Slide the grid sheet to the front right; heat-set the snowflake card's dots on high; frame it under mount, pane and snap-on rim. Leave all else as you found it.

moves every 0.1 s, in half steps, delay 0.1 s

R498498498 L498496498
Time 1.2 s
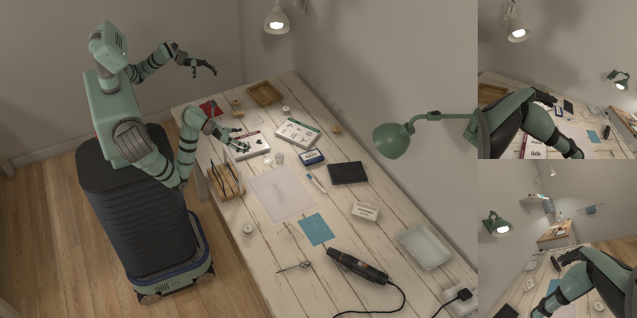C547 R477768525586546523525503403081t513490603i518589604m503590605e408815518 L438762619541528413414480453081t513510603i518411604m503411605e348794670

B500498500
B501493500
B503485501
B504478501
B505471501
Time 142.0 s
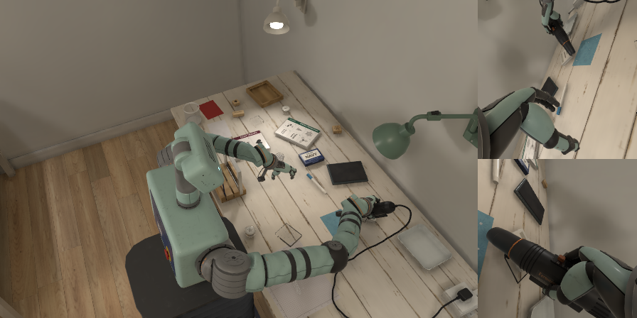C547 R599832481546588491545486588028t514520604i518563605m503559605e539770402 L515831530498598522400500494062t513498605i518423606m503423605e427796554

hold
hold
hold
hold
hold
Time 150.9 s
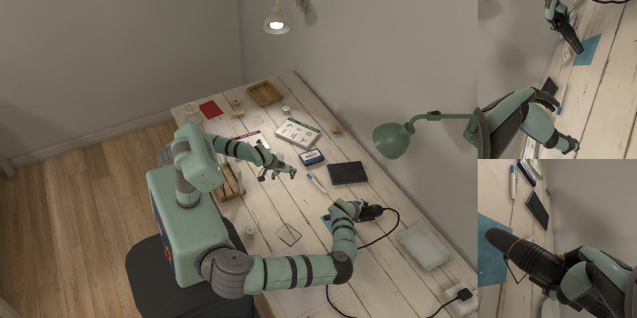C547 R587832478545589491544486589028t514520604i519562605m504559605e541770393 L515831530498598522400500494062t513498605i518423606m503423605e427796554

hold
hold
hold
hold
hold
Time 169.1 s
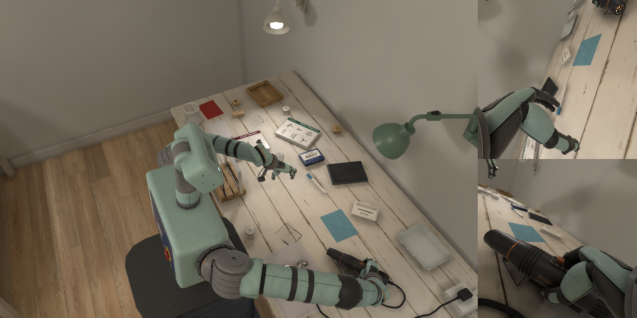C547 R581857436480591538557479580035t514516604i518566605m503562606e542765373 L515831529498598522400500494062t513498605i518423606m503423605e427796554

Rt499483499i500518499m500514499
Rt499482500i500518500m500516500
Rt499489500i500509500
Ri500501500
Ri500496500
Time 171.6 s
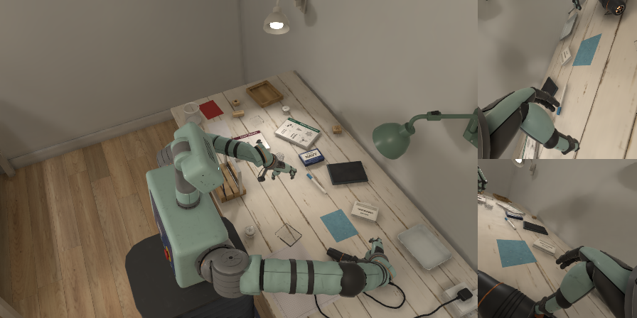C547 R585841445481591537556479580072t513497604i518582605m503582606e543755377 L515831529498598522400500494062t513498605i518423606m503423605e427796554

R498504500
R498512500
R496512500
R496510500
R498508500t499499500
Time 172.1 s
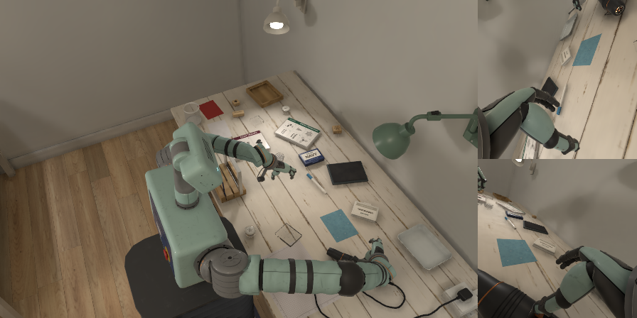C547 R585842445480591537556480580072t514498604i518582605m503582606e543755378 L515831529498598522400500494062t513498605i518423606m503423605e427796553

R502506498
R506506494t498499500
R508504492
R508504490t494500500
R508504490t493500500
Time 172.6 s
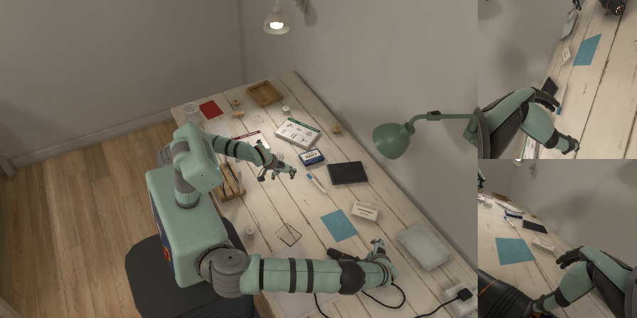C547 R587842444480591537557480580073t517497604i518582605m503582606e543756379 L515831530498598522400500494062t513498605i518423606m503423605e427796554

R506504490t492500500
R504506492
R502506496t491499499
hold
Rt492499499
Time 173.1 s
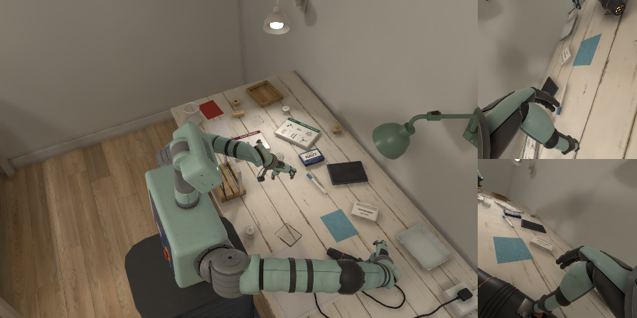C547 R589842443480591537557480580072t515497605i518582605m503582606e543756379 L515831530498598522400500494062t513498605i518423606m503423605e427796553

Rt492499499
R500496498500500500500t491499499
R500486498502500498500
R498470498t495499500e499486478
R496448496t504500500e499468476
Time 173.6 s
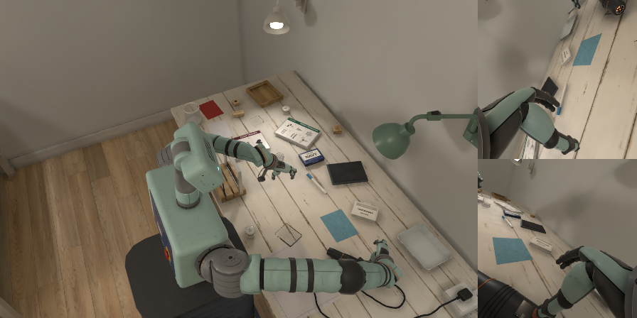C547 R589839443480591537557480580074t506496604i518582605m503582606e543754377 L515832530498598522400499494062t513498605i518423606m503423605e427796554

R496436496t506501501
R496454500t506501500
hold
hold
hold
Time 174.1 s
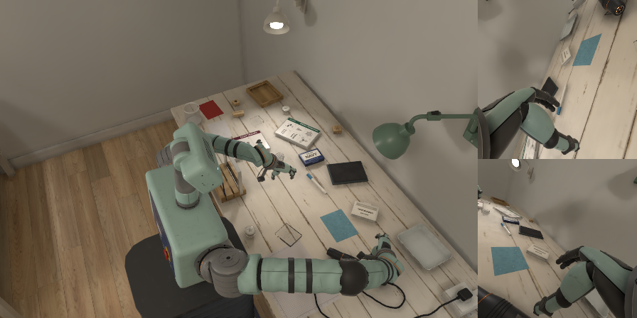C547 R589830443481591537557479580072t513497604i518582605m503582606e543747375 L515831530498598522400500494062t513498605i518423606m503423605e427796554

hold
R498496498
R494490492500504496500
R487480482502510490500
R477472473506514486500
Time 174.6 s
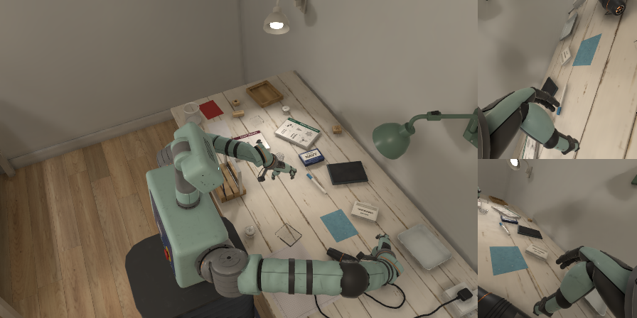C547 R588829441485591539559477577073t513497604i518582605m503582606e542746369 L515831530498598522400500494062t513498605i518423606m503423605e427796554

R471464465509518484500
R467460463511520482500
R469462463509520482500
R475462461507518482500e435592406
R475462461509520482500
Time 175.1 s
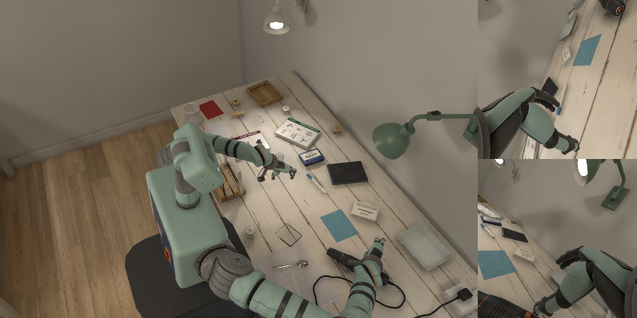C547 R581819432508589545566462564073t513497604i518582605m503582606e528763338 L515831529498598522400500494062t513498605i518423606m503423605e427796554

R469458459511524478500
R468454455511526476500
R468452453513526476500
R466454455513528476500
R465456457513528476500
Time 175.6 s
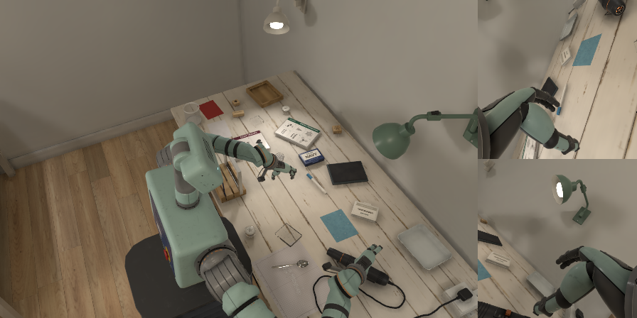C547 R573806419537580547569442543073t513497604i518582605m503582606e508781322 L515831529498598522400500494062t513498605i518423606m503423605e427796553

R465456457513526476500
R465456457511526476500
R471460461511526478500
R477470469509520484500
R485482481506512490500
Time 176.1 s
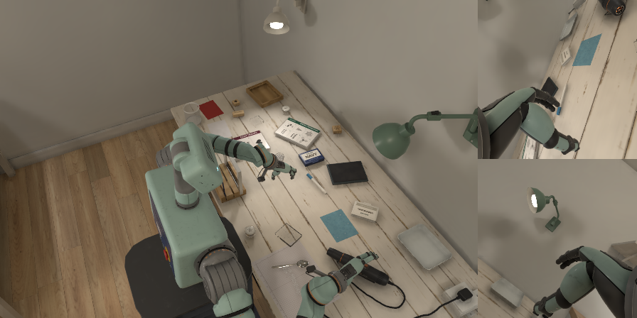C547 R566795408562566542563426523073t513497604i518582605m503582606e490794319 L515831529498598522400500494062t513498605i518423606m503423605e427796553

hold
hold
hold
hold
hold
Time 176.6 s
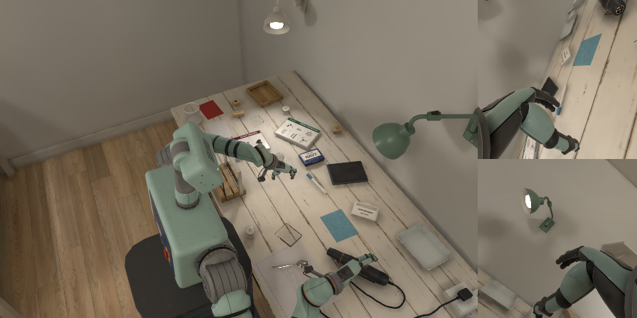C547 R566794407564564542563425520073t513497604i518582605m503582606e488796320 L515831529498598522400500494062t513498605i518423606m503423605e427796553

hold
R496498502
hold
hold
hold
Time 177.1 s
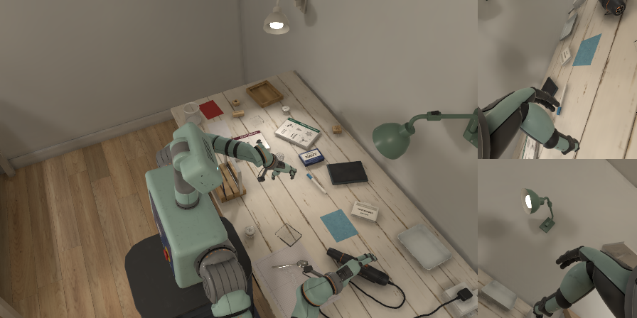C547 R566794407564564542563425520073t513497604i518582605m503582606e488796320 L515831529498598522400500494062t513498605i518423606m503423605e427796553

Lt503498500i500498499
Lt524484500i501489497m500493500
Lt543463490i502477492m500478499
Lt543444474i504465483m500459488
Lt518435462i503471482m501463485
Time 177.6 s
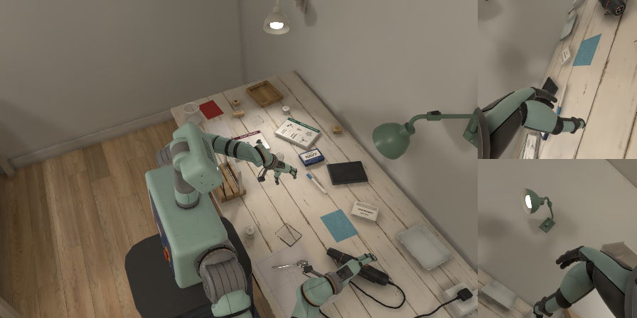C547 R566794407564564542563425520073t513497604i518582605m503582606e488796320 L515831529498597522400500494054t555466597i520400598m503400604e427796553

Lt494447466i502482486m501473483
Lt485469479i501492492m500487490
Lt490489493i501495495m500493494
Lt492496499
Lt495498500 B497498501
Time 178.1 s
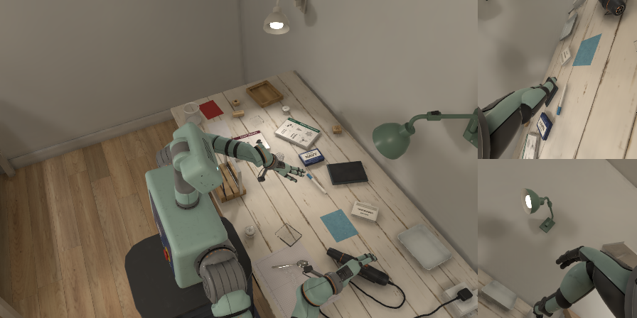C547 R566794407564564542563425520073t513497604i518582605m503582606e488796320 L515831529498598522400500494026t551415563i522380582m504372586e427796553

B488493505
R496496496500500498500 B476486510
Lt499499500 B465479514
B457474517
B454472518
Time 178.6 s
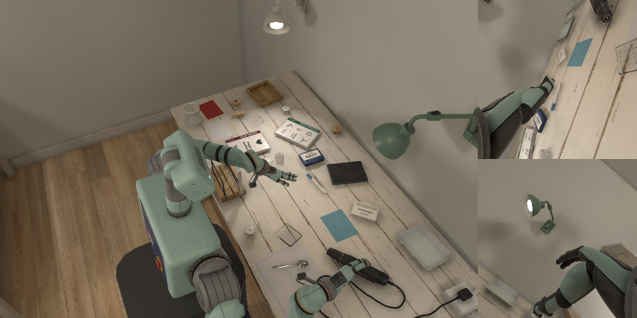C547 R556794399563564544561424523073t513497604i518582605m503582606e481796308 L500831519498598522400500490025t547413563i522379581m504372586e412796539

B456474517
Lt501500500 B463478515
B474484511
B486492505
Lt498499500
